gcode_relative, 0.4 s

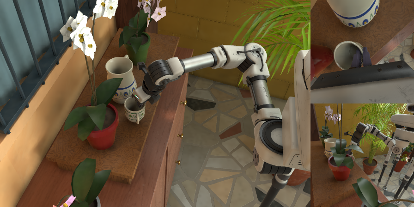R 712 -151 1090, 35 -19 -92, -55 -84 -3, 7. Camera 463 645 1972, 16 -66 -73, -97 -24 0

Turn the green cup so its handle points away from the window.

G91 G1 X9.3 Y-4.7 Z0.1 A-0.1 B-0.2 C15.6 S0.6
